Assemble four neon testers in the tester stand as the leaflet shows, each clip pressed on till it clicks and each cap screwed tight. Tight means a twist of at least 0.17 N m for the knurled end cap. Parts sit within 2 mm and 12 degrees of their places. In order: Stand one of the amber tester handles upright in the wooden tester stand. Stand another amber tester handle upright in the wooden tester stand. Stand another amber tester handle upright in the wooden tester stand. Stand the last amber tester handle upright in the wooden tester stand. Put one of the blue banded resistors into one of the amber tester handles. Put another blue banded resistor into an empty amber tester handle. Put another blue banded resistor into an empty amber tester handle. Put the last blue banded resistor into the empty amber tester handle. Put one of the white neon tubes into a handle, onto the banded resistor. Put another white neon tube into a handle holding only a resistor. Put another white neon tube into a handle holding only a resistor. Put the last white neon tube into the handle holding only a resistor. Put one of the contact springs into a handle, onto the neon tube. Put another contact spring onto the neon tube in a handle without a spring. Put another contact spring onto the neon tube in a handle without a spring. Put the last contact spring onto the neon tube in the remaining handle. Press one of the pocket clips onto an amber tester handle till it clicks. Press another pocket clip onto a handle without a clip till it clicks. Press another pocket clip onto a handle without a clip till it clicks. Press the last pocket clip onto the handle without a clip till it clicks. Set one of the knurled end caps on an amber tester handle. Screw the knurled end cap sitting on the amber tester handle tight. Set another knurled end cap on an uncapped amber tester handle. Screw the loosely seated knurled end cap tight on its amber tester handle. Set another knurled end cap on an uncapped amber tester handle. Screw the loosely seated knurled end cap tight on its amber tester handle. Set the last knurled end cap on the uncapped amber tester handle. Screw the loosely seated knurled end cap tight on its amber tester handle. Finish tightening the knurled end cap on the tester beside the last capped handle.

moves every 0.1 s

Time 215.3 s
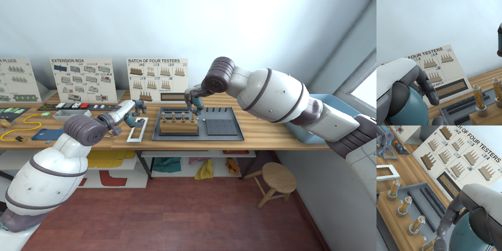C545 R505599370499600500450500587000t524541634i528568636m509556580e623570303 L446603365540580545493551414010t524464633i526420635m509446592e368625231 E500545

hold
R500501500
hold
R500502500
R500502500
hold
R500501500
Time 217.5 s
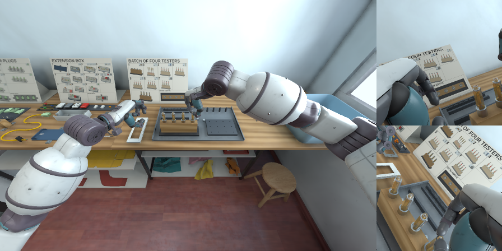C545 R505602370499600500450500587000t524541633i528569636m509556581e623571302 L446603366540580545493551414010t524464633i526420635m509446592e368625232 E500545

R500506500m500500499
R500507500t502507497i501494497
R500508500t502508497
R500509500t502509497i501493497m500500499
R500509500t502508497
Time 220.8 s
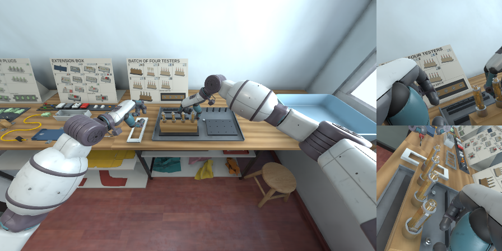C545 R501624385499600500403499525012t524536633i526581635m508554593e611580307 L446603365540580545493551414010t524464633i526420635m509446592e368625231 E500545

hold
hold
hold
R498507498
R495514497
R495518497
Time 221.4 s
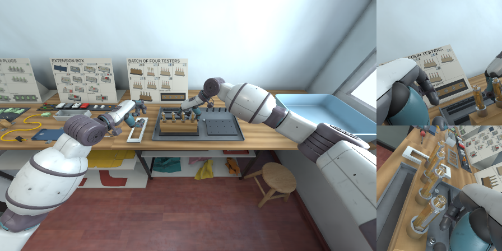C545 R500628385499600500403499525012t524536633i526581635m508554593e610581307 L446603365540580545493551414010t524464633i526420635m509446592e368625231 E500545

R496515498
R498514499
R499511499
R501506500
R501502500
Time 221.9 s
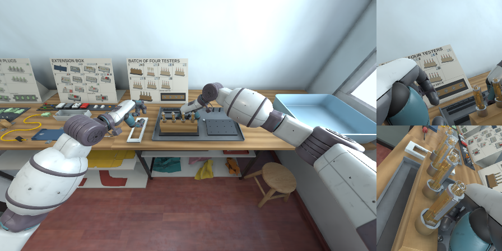C545 R499633384499600500403499525012t524536633i526581635m508554593e610584306 L446603365540580545493551414010t524464633i526420635m509446592e368625231 E500545

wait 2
Rt500502500i500496500
Rt500504500i501495500
Ri501495500
Ri501495500
Rt500502500i500495500
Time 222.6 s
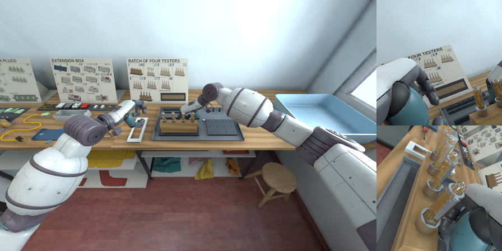C545 R499633384499600500403499525005t524539633i527575636m508554593e610584306 L446603365540580545493551414010t524464633i526420635m509446592e368625231 E500545

Rt500502500i500495500
Rt500503500i500495500
Rt500504500i501495500
Rt500504500i501495500
Rt500500499i500499499
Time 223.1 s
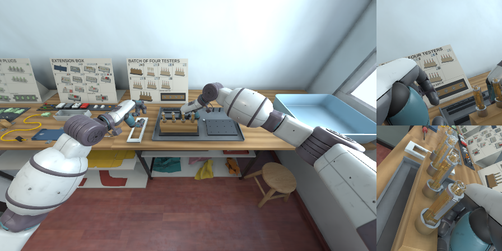C545 R499633384499600500403499525000t524542634i527570636m508554593e610584306 L446603365540580545493551414010t524464633i526420635m509446592e368625231 E500545

Rt500502498i500497497m500500499
Rt501505497i501495496m500499496
R500497500
R500491500t501507498i501494498m500500496
R500485500m500500496
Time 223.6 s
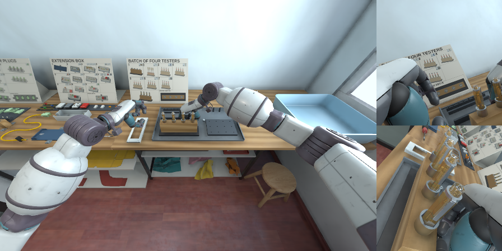C545 R499632384499600500403499525000t524542633i527569636m508554588e610584306 L446603365540580545493551414010t524464633i526420635m509446592e368625231 E500545

R499482500m500500496
R499477499t501506497m500500496
R500469499e502484506
R499459500m500500496e502479508
R498450499499500500500e501476509
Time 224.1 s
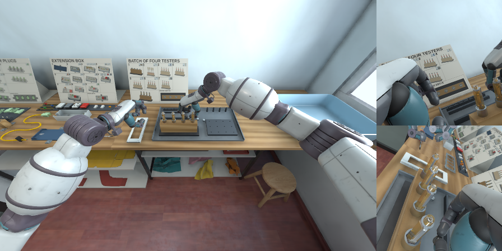C545 R499620384499600500403499525000t524542634i527569636m508554583e611577308 L446603365540580545493551414010t524464633i526420635m509446592e368625231 E500545

R494453497499491500500i501494496m500501497e492479512
R492461497499475500500
R489472496499461500500
R486476496499454500500m500501499
R484478494500452499500
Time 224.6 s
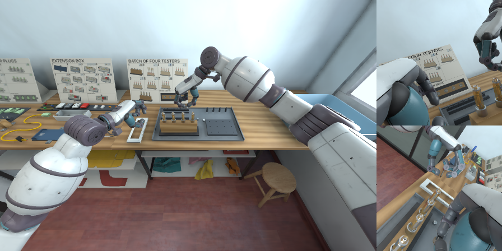C545 R495599382499600499402499480000t524542634i527569636m508555579e599569317 L446603366540580545493551414010t524464633i526420635m509446592e368626231 E500545

R482479493500452499500e445477526
R481482491499452499500e442475523
R478485490499452499500e440474520
R474490488499452499500e442465517
R471496486500453498500e445453515
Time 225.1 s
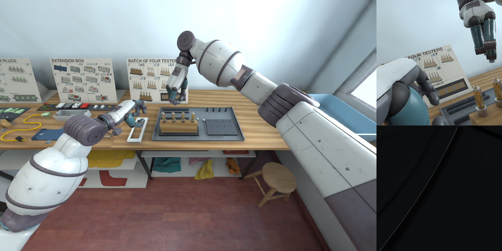C545 R485591377498600499449498414000t524542634i527569636m508556579e572557327 L446603365540580545493551414010t524464633i526420635m509446592e368625231 E500545

R469498485500453498500e445445511
R468501484500452499500e444446506
R472502486500455499500e447454502
R477503489500460499500e454457498
R483505492500470499500e464468497
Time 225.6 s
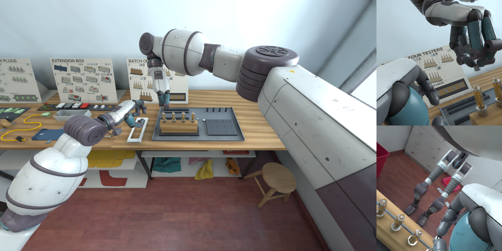C545 R472591371500600499519499402000t524541634i527569636m508556579e547533330 L446603366540580545493551414010t524464633i526420635m509446592e369626232 E500545

R487507493500481499500
R491510495500492500500
R495512498500497500500
R499510500
R500505500
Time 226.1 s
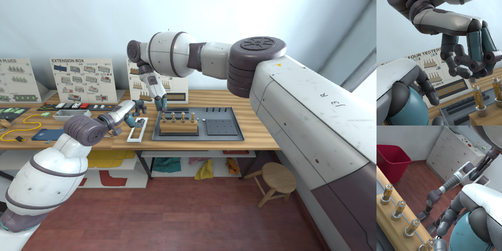C545 R467596368501600498542498409000t524541634i527569636m508556579e540531329 L446603365540580545493551414010t524464633i526420635m509446592e368625231 E500545

hold
hold
hold
Rt501508496i501494497
R500502500
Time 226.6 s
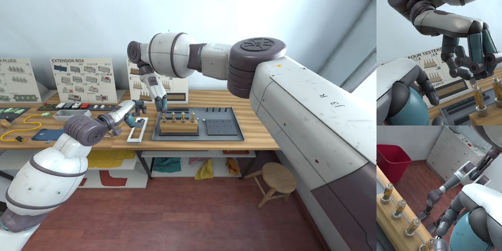C545 R467596368501600499542499409000t524542634i527569636m508556579e541531329 L446603365540580545493551414010t524464633i526420635m509446592e368625231 E500545

R500503499501501500500
R500504499
R500503500t502508496
R500503500
R500502500
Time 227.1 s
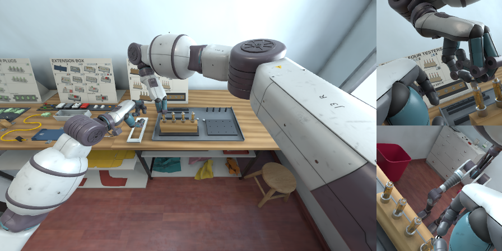C545 R467597368501600500541499409000t524542633i527569636m508556579e541532329 L446603366540580545493551414010t524464633i526420635m509446592e368625231 E500545

R500503500
hold
R500503500
hold
hold
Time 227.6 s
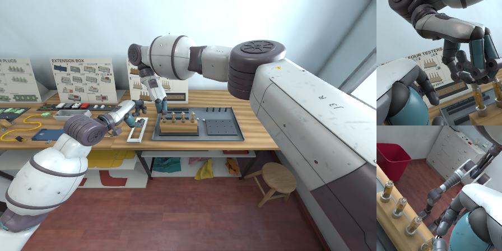C545 R467598368501600500541499409000t524542633i527569636m508556579e541532330 L446603366540580545493551414010t524464633i526420635m509446592e368625232 E500545

R500500501500508500500e504499500
R500500501500518500500
R500500502500530500500e518505502
R500500502500540501500e531504502
R500500502500550501500
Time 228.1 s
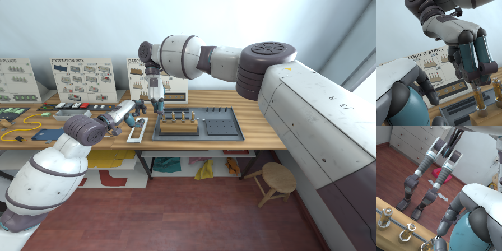C545 R467598369501600500496500400000t524542634i527569636m508556579e548533330 L446603365540580545493551414010t524464633i526420635m509446592e368625231 E500545

R501500502500557501500e558503500
R501500502499560502500e567499496
R501499502500560502500
R501499502500558502500e567489488
R501499501500556503500e559478486
